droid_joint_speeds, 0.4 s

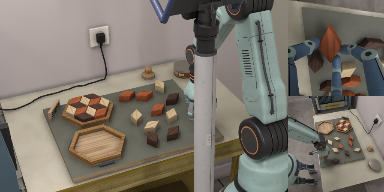R joints -7 13 128 -1 33 -64, 352 48 95, -1 0 -100, 30 95 0, 31, tips 0 -41 147, 13 8 146, -12 8 145. Torso joints 289. Base. Camera -928 630 1111, 80 -24 -55, -30 -96 -1

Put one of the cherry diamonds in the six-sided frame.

[-0.49, 0.03, -0.11, -0.08, 0.08, 1.22, 0.88, 0.000, 0.002, -0.001, 0.003, 0.000, 0.000, -0.003, 0.000, 0.002, 0.000, 0.000, 0.000, 0.000]
